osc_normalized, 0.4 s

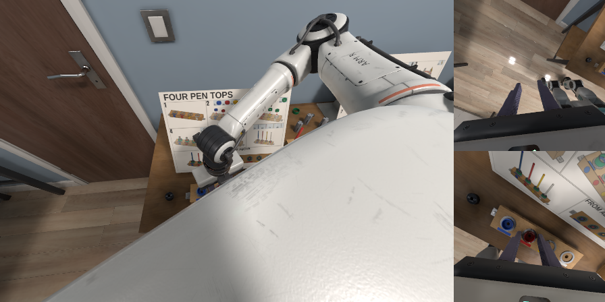R 292 -125 48, 0 0 -100, -10 -100 0, 44. L 341 410 309, 0 0 -100, 11 -99 0, 44. Base. Head -34 57. Camera 128 -40 557, 45 -31 -83, -57 -82 0

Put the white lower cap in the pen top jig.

[0.031, -0.067, 0.423, 0.002, -0.003, -0.021, 0.31, 0.000, 0.000, 0.000, 0.000, 0.000, 0.000, 0.31, 0.000, 0.000, 0.000, 0.000, 0.000]
